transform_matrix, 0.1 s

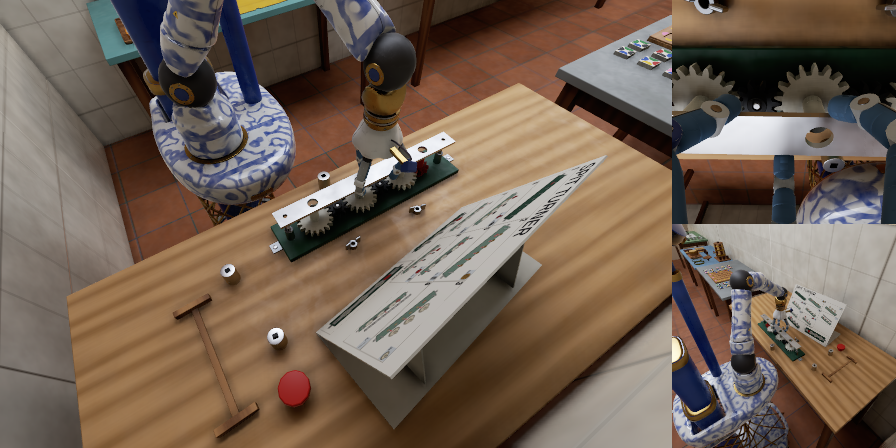R 402 241 929, -10 1 -99, -49 -87 4, 64, tips 0 -45 147, 39 23 146, -26 15 150. Base. Camera 773 -45 1423, -51 26 -82, 52 85 -5
matrix: 0.863 -0.495 -0.100 0.402 -0.497 -0.868 0.007 0.241 -0.090 0.044 -0.995 0.929; gripper: 0.064; thumb: 0.000 -0.045 0.147; index: 0.039 0.023 0.146; middle: -0.026 0.015 0.150
base: 0.000 0.000 0.000

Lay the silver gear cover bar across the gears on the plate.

matrix: 0.865 -0.495 -0.074 0.402 -0.496 -0.868 0.015 0.240 -0.071 0.024 -0.997 0.928; gripper: 0.048; thumb: 0.000 -0.043 0.147; index: 0.034 0.025 0.145; middle: -0.016 0.009 0.147
